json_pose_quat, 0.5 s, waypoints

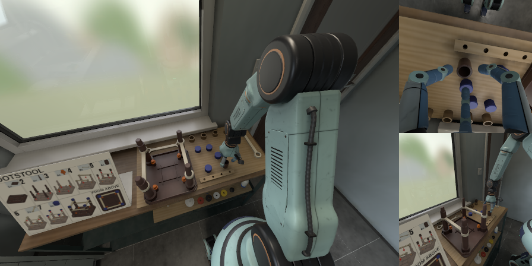R 370 -67 82, 0 0 -100, 35 94 0, 56, tips 0 -36 147, 31 18 147, -31 18 146. Base. Camera 44 187 743, 63 -19 -75, -29 -96 0
{"arm": {"position": [0.370, -0.067, 0.082], "rotation": [0.002, -0.180, -0.984, -0.001], "gripper": 0.056, "thumb": [0.000, -0.036, 0.147], "index": [0.031, 0.018, 0.147], "middle": [-0.031, 0.018, 0.146]}, "base": [0.000, 0.000, 0.000]}

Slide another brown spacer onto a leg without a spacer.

{"arm": {"position": [0.370, -0.070, 0.063], "rotation": [0.006, -0.179, -0.984, 0.003], "gripper": 0.044, "thumb": [0.000, -0.029, 0.147], "index": [0.025, 0.014, 0.147], "middle": [-0.026, 0.015, 0.146]}}
